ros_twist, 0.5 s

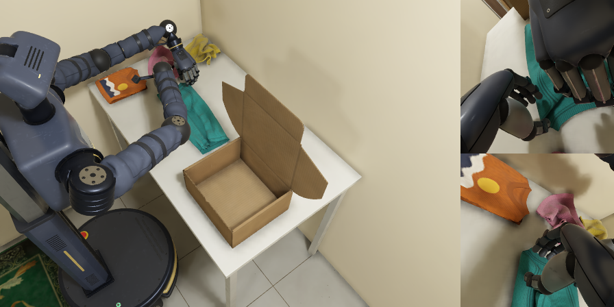R 494 284 821, 0 0 -100, 31 95 0, 36, tips 15 21 124, 21 72 125, 4 72 125, -12 73 122, -28 75 109. L 612 285 819, 0 -5 -100, -4 100 -5, 35, tips 15 -22 124, 21 -72 125, 4 -72 125, -12 -72 122, -28 -74 109. Base. Camera 79 -804 1933, 34 48 -81, 81 -58 0

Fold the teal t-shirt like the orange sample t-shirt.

right_twist: {linear: {x: 0.005, y: 0.003, z: -0.048}, angular: {x: 0.01, y: -0.01, z: 0.02}}
right_gripper: {position: 0.036}
right_thumb: {thumb_x: 0.000, thumb_y: 0.000, thumb_z: 0.000}
right_index: {index_x: 0.000, index_y: 0.000, index_z: 0.000}
right_middle: {middle_x: 0.000, middle_y: 0.000, middle_z: 0.000}
right_ring: {ring_x: 0.000, ring_y: 0.000, ring_z: 0.000}
right_little: {little_x: 0.000, little_y: 0.000, little_z: 0.000}
left_twist: {linear: {x: 0.001, y: -0.007, z: -0.043}, angular: {x: -0.01, y: -0.02, z: 0.00}}
left_gripper: {position: 0.035}
left_thumb: {thumb_x: 0.000, thumb_y: 0.000, thumb_z: 0.000}
left_index: {index_x: 0.000, index_y: 0.000, index_z: 0.000}
left_middle: {middle_x: 0.000, middle_y: 0.000, middle_z: 0.000}
left_ring: {ring_x: 0.000, ring_y: 0.000, ring_z: 0.000}
left_little: {little_x: 0.000, little_y: 0.000, little_z: 0.000}
cmd_vel: {linear: {x: 0.000, y: 0.000}, angular: {z: 0.000}}
